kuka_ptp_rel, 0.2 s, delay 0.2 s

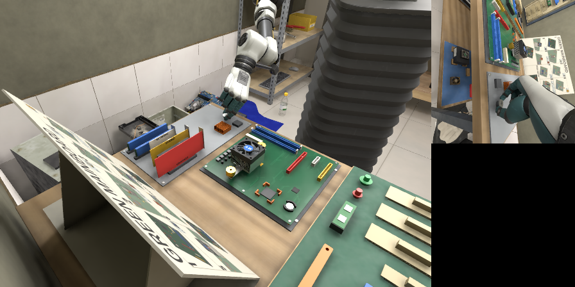R joints -29 37 103 0 -34 6, 325 -459 7, 12 -46 -88, 97 26 0, 6, tips 15 33 124, 16 63 126, 6 44 67, -9 40 60, -21 39 53. Torso joints 440. Base. Camera 1012 -353 441, -76 -16 -62, -21 98 1

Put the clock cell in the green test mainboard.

PTP_REL {A1 2.38, A2 0.62, A3 2.49, A4 5.19, A5 -3.66, A6 -5.23}
GRIP(0.0)
SET_middle({middle_x 0.0, middle_y 0.1, middle_z -1.4})
SET_ring({ring_x -1.0, ring_y 1.0, ring_z -0.5})
